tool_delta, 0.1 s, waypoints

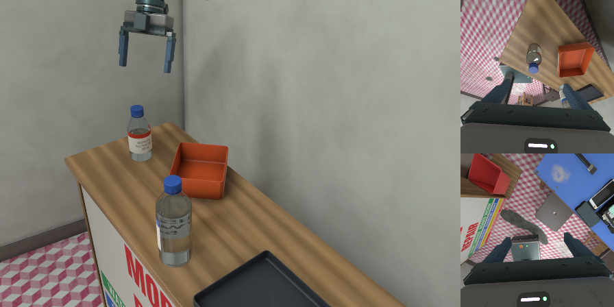R -61 448 -188, 0 100 0, -23 0 -97, 110. L -188 415 937, -9 91 -40, 95 -4 -30, 110. Camera 667, 3 58 81, 100 -5 0

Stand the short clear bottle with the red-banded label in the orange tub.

R500500500 L498489522500489491500
